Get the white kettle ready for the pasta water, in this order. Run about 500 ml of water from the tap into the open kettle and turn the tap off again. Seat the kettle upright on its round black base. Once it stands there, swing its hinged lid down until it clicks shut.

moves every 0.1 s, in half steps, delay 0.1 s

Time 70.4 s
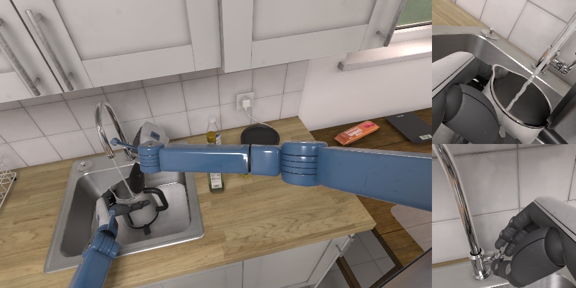C545 R415670428440572534528480594017t521547676i531586678m505584677r482587673l461590655e553623354 L404707391543549576587500451120t522507678i530367679m506364678r483366673l461365651e418644225

R511524520e491478508
R511524517497500497500i498486495m500511505e488484502
R511524514i498488496m501514506e490492498
R511522504i498495498m500502500 L502504499
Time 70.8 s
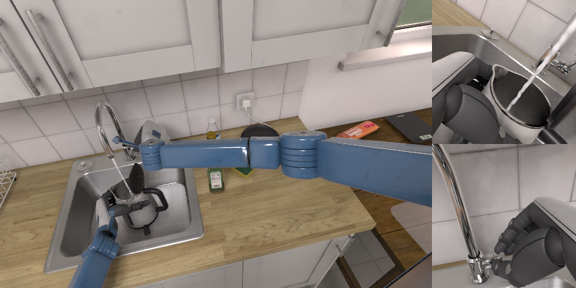C545 R415671432440572533528480594014t521547676i529573673m506591680r482587673l461590655e552618357 L404707391543549576587500451120t521507677i530367679m506364678r483366673l461365651e418644226

Ri499500500m500495498
Ri499504502m500494498
Ri500506502
R506510498i500505502
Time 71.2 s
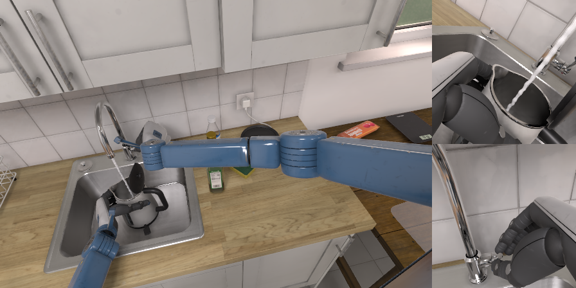C545 R416673432440573533528480594014t521546676i528577675m506587679r482587673l461590655e552617358 L404707391543549576587500451120t521507677i530367679m506364678r483366673l461365651e418644226

Ri500504501 L502504496
R503498497i500504502
Ri501504501 L502504496
Ri501503501
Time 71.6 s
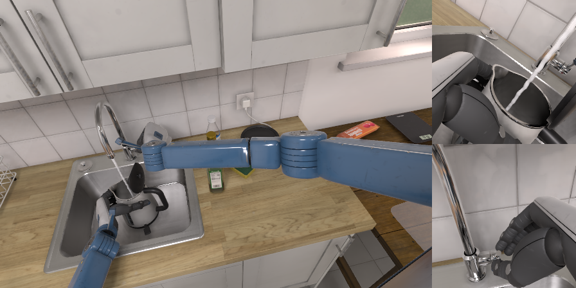C545 R416674432440573533528481594017t521547676i528583677m506587678r482587673l461590655e553618357 L404707391543549576587500451120t521507677i530367679m506364678r483366673l461365651e418644226

hold
hold
R503496497i501501500 L502504496
hold
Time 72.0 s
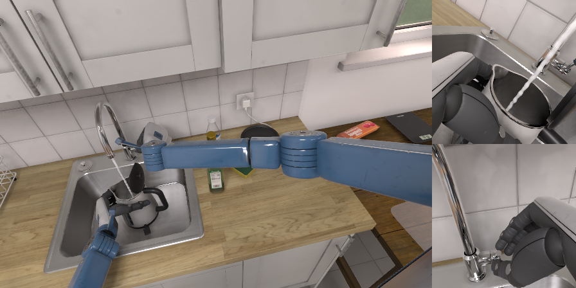C545 R416674432440573533528481594018t521547676i529585678m506587678r482587673l461590655e553618358 L404707391543549576587500451120t521507677i530367679m506364678r483366673l461365651e418644225

hold
R503498500
hold
hold
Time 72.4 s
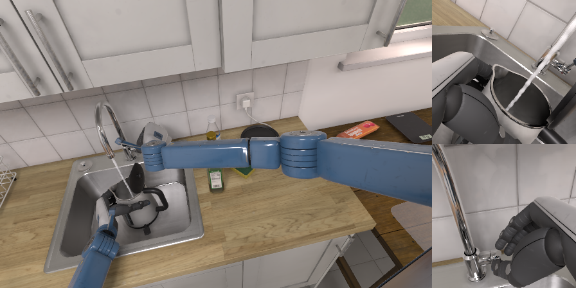C545 R416674432440573533528481594019t521547676i530586678m506587678r482587673l461590655e552618357 L404707391543549576587500451120t521507677i530367679m506364678r483366673l461365651e418644225

hold
hold
hold
hold
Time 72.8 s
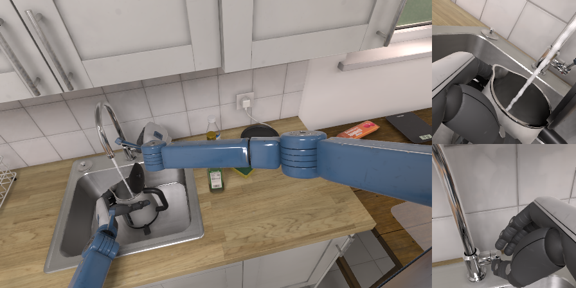C545 R416674432440573533528481594019t521547676i530586678m506587678r482587673l461590655e552618357 L404707391543549576587500451120t521507677i530367679m506364678r483366673l461365651e418644225

hold
hold
hold
hold
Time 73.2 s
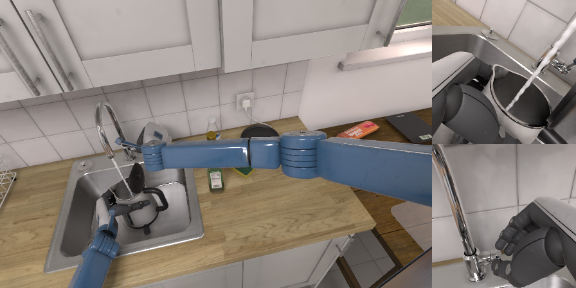C545 R416674432440573533528481594019t521547676i530586678m506587678r482587673l461590655e552618357 L404707391543549576587500451120t521507677i530367679m506364678r483366673l461365651e418644225

hold
hold
hold
hold
